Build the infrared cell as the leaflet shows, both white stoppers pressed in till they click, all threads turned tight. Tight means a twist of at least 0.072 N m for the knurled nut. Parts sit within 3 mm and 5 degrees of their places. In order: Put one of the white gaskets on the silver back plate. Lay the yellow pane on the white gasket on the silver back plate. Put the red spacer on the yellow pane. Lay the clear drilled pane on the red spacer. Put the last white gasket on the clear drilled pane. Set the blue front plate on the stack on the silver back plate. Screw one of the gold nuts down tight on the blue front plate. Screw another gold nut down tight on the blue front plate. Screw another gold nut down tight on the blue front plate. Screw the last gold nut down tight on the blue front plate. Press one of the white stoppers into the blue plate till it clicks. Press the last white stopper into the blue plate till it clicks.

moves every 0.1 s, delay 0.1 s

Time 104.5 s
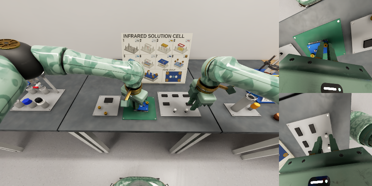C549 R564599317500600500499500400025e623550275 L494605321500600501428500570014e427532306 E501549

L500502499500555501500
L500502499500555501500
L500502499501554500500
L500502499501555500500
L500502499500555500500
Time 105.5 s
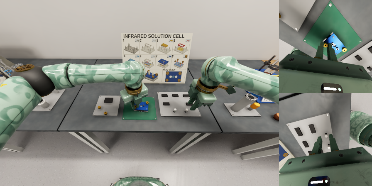C549 R564599317500600500499500400025e623550275 L494605321500600500596500528014e425548305 E501549

L500501500500555500500
L500501500501555499500e500520496
L500501500501555499500
L500501500501554500500
L501501500501554500500
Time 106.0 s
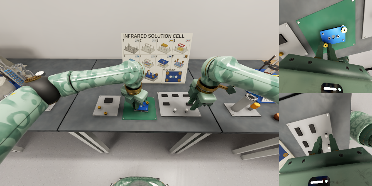C549 R564599317500600500499500400025e623550275 L494605321500600500573501431014e426556303 E501549

L501501499500553499500
L501501499500547499500
L501501499500540500500
L501500499500528500500
L501499499500515499510e502507498
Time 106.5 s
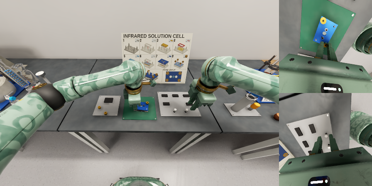C549 R564599317500600500499500400025e623550275 L494605321500600500501500400013e427562301 E501549

L501498499500507499509
hold
hold
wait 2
L499500500500479500500
L499500500500457501500
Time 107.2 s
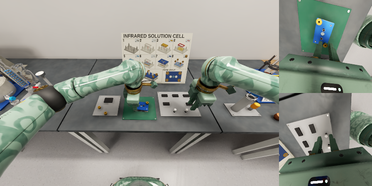C549 R564599317500600500499500400025e623550275 L494605321500600500495500400022e427563301 E501549

L500499499499447500500
L500499499499443500500
L499499500499442500500e498486503
L499499500500442500500
L500499500500441500500
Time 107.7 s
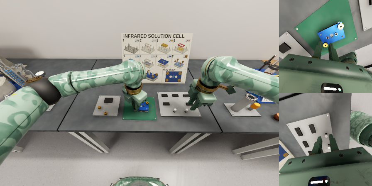C549 R564599317500600500499500400025e623550275 L494605321500600500586500449022e425553303 E501549

L500499499499442500500
L500499499499442500500
L500500499499442500500
L500500499499442500500
L500499500500441500500
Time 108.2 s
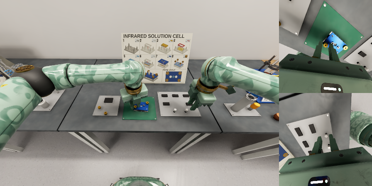C549 R564599317500600500499500400025e623550275 L494605321500600500584500555022e425544305 E501549

L500499500500442500500
L500499499499442499500
L500499499499442499500
L500499500499442500500
L500499500499441500500
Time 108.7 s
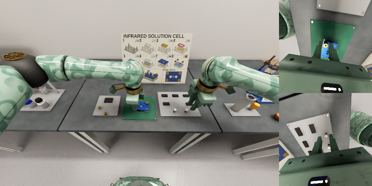C549 R564599317500600500499500400025e623550275 L494605321500600500488500599022e426535306 E501549

L500499500499441500500
L500499499499442500500
L500499499500442500500e505488500
L500500500500441500500
L499500500499442499500
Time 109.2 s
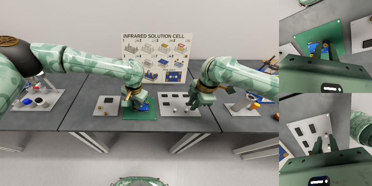C549 R564599317500600500499500400025e623550275 L494605321500600500405499532022e429527305 E501549

L499499500500443499500
L500499499500443500500
L500499499499449500500
L500499500500458499500
L499500500500471499500
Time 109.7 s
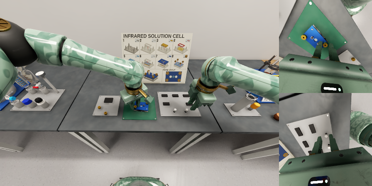C549 R564599317500600500499500400025e623550275 L494605321500600500424500434022e432518304 E501549

L499500499500484500500
L500499499500493500500
hold
hold
L500500500
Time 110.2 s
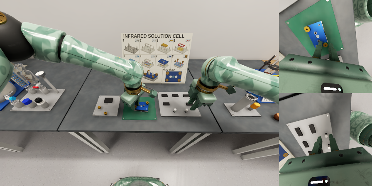C549 R564599317500600500499500400025e623550275 L494605321500600500441501419022e433516304 E501549

L501500500500500500487
hold
hold
hold
L500499499500504500500
L500501499500522500500
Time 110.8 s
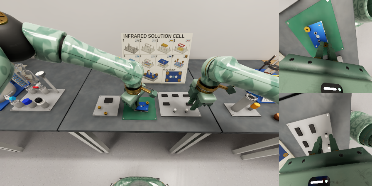C549 R564599317500600500499500400025e623550275 L494605321500600500439500421014e433517304 E501549

L500502499500541500500
L500502499501551500500
L501502499501557500500
L500502499500558501500
L500502499500559501500
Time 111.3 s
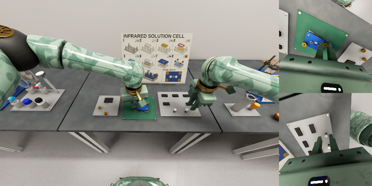C549 R564599317500600500499500400025e623550275 L494605321500600501400500503014e429525305 E501549

L500502499500559500500
L500502499500559500500
L500502499500559500500
L500502499501559500500
L500502499501559500500
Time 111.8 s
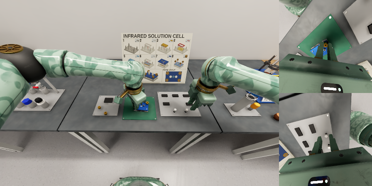C549 R564599317500600500499500400025e623550275 L494605321500600500459500591014e426535306 E501549

L500501500501559500500
L500501500500559500500
L500501500501559500500
L500501500501558500500
L500501500501558500500
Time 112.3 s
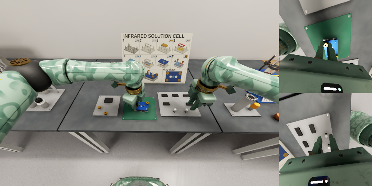C549 R564599317500600500499500400025e623550275 L494605321500600500564500577014e425543305 E501549

L500501500501559500500
L500501500501559500500
L500501500501559500500
L501501499501558499500
L501501499501558499500
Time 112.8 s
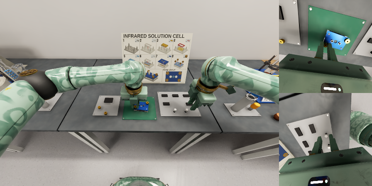C549 R564599317500600500499500400025e623550275 L494605321500600500597501476014e425552304 E501549

L501501499501559499500
L501501499500559500500
L501501499500557500500e503519495
L501501499500551499500
L500501499501543499500
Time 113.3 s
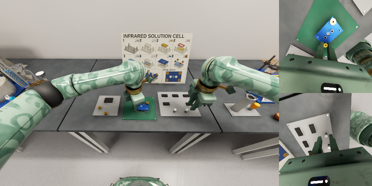C549 R564599317500600500499500400025e623550275 L494605321500600500526500403014e427560302 E501549

L501499499501530500500
L501498499500516500510
L500498500500507500509
hold
hold
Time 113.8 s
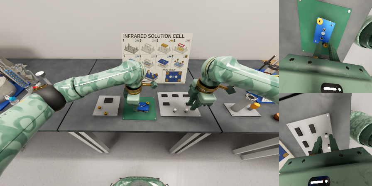C549 R564599317500600500499500400025e623550275 L494605321500600501495501400023e427562301 E501549

L500500499
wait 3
L500499500499479500500
L500499500499457500500
L500499499500447500500
L501499499500444500500e498488503
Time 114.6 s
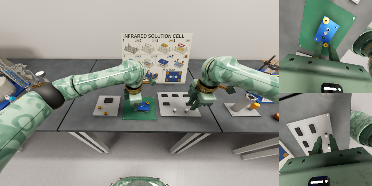C549 R564599317500600500499500400025e623550275 L494605321500600500527500404023e427559302 E501549

L501500499499443500500
L500500499499442500500
L500499500500442500500
L500499500500442500500
L500499499499441500500
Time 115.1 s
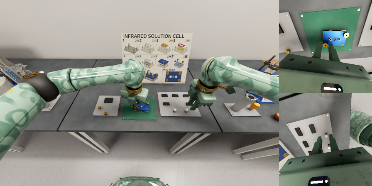C549 R564599317500600500499500400025e623550275 L495605321500600501600500491023e426549304 E501549

L500499499499441499500
L500499500499442500500
L499499500499442500500
L500500499500442500500
L500500499500442500500
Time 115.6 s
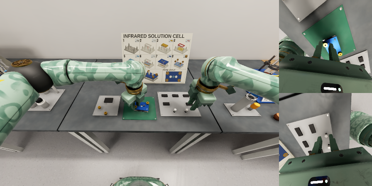C549 R564599317500600500499500400025e623550275 L495605321500600500551500586023e426540305 E501549

L500499500499442500500
L500499500499441499500
L500499499499442499500
L500499499499443500500
L500499500499442500500
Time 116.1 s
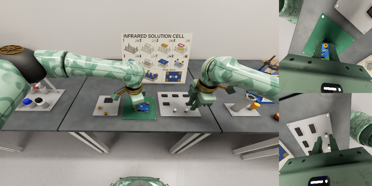C549 R564599317500600500499500400025e623550275 L495605321500600500445500584023e428531306 E501549

L500500500500442500500
L500500499500442500500
L500499499499442499500
L499499500499441499500
L499499500500443500500
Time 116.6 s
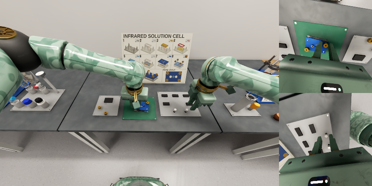C549 R564599317500600500499500400025e623550275 L495605321500600500401500487023e431521305 E501549

L500499499500450500500
L500499499500459499500
L500500500499471499500
L499500500500483500500
L500499500500493500500
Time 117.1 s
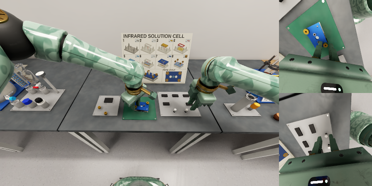C549 R564599317500600500499500400025e623550275 L495605321500600500438500421023e435515304 E501549

L500499499
hold
hold
L500500500500500500487
hold
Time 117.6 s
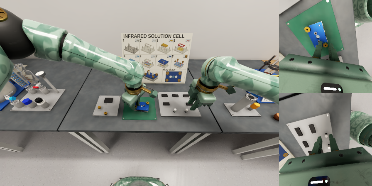C549 R564599317500600500499500400025e623550275 L495605321500600500441500419020e435515304 E501549

hold
hold
L500500500500504500500
L500501499500521500500
L500502499501540500500
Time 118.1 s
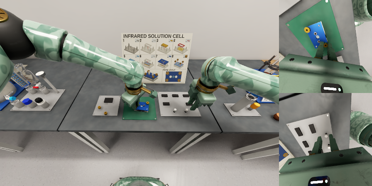C549 R564599317500600500499500400025e623550275 L495605321500600500430500428014e434516304 E501549

L500502499501552500500
L500502499500557501500
L500502499500559501500
L500501499500559500500
L500501499500558500500
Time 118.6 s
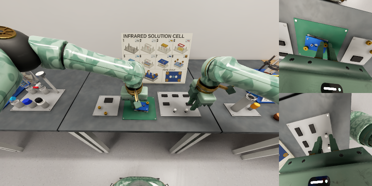C549 R564599317500600500499500400025e623550275 L495605321500600500403500525014e429526305 E501549

L500501499501559500500
L500501499501559500500
L500501499500559500500
L500501499500559500500
L500501499501559500500
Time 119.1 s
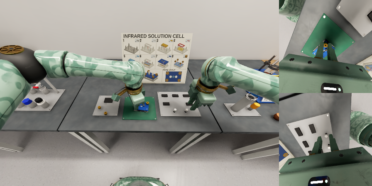C549 R564599317500600500499500400025e623550275 L494605321500600500480500598014e426536306 E501549

L500501499501559500500
L500501500501559500500
L501501500501559500500
L501501500501559500500
L500501500501559500500
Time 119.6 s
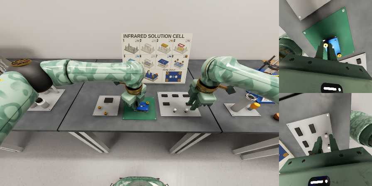C549 R564599317500600500499500400025e624550275 L495605321500600500580500560014e426544305 E501549

L501501500501558500500
L501501500501558500500
L501501500501559499500
L501501499501558499500e500521496
L501500499501558499500
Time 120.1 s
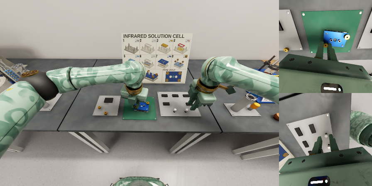C549 R564599317500600500499500400025e623550275 L495605321500600501589500455014e426553304 E501549

L501500499500558500500
L501500499500557500500
L501500499501551499500
L500500499501543499500
L500499499500529500500
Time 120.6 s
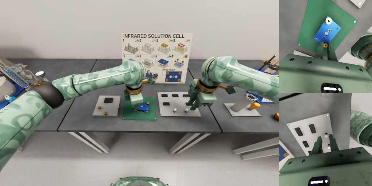C549 R564599317500600500499500400025e623550275 L495605321500600501510501401014e427560302 E501549

L500498499500516500510
L500498499500508500509
hold
hold
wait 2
L500500500500478500500
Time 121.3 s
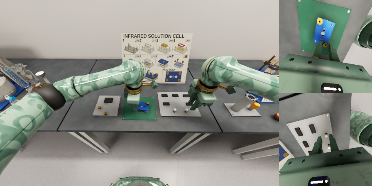C549 R564599317500600500499500400025e623550275 L495605321500600500495500400023e427561302 E501549

L500500500500457500500e498492502
L500499500500448500500
L500499499499444500500
L499499499499442500500
L499499500499442500500
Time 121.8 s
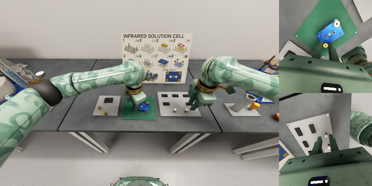C549 R564599317500600500499500400025e623550275 L495605321500600500573500431023e426554303 E501549

L500499499499442500500
L500500499499441500500
L500500500500442500500
L500499500500442500500
L500499499499442500500
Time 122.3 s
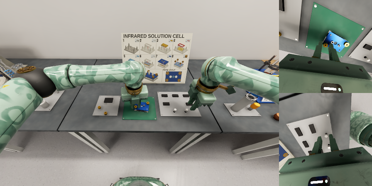C549 R564599317500600500499500400025e623550275 L495605321500600501594500535023e425545305 E501549

L500499499499442500500
L499499500499442500500
L499499499499442500500
L500500499499442500500
L501500500500442500500
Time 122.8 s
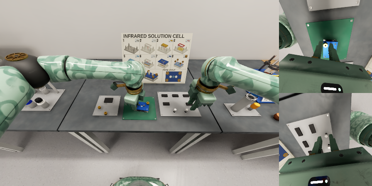C549 R564599317500600500499500400025e623550275 L495605321500600500510500600023e427536306 E501549

L500499500500442500500
L500499499499442499500e502487500
L500499499499442499500
L499500500499441500500
L500499500500441500500
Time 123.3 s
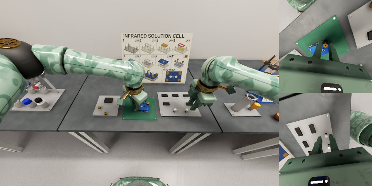C549 R564599317500600500499500400025e624550275 L495605321500600500415500552023e429527305 E501549

L500499499500442500500
L499499500499442499500
L499499500499443499500
L500500500500449500500
L500500499500458500500
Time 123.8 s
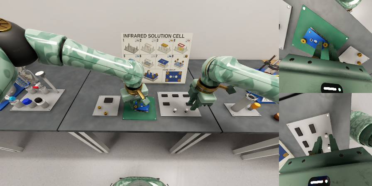C549 R564599317500600500499500400025e624550275 L495605321500600500415500448023e434517304 E501549

L500499499500471500500
L499499500500484500500
L500499500500493500500
hold
L500500499
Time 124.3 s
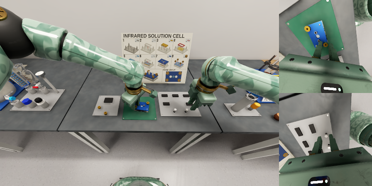C549 R564599317500600500499500400025e623550275 L495605321500600500441500419023e435514304 E501549

hold
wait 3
L501499499500500500487
hold
hold
hold
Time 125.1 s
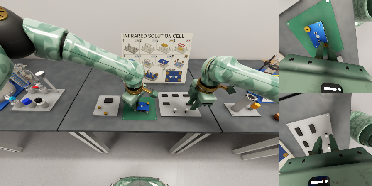C549 R564599317500600500499500400025e623550275 L495605321500600500441500420014e435514304 E501549

L500499499500503500500
L500500499500521500500
L500501499500540500500
L500502500500551500500
L500502500501556500500
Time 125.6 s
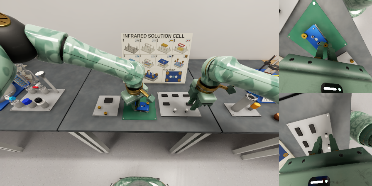C549 R564599317500600500499500400025e623550275 L495605321500600500408500460014e433520305 E501549

L500501500501559500500
L500501499500559500500
L500501499500559500500
L500501499501558500500
L500501499501559500500
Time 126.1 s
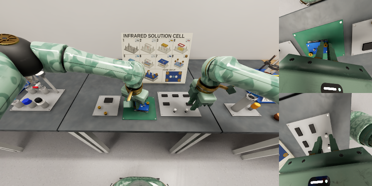C549 R564599317500600500499500400025e623550275 L495605321500600500417500556014e429528306 E501549

L500501499500559501500
L500501500500558501500
L500501500501559500500
L500501500501558499500
L500501499501558500500
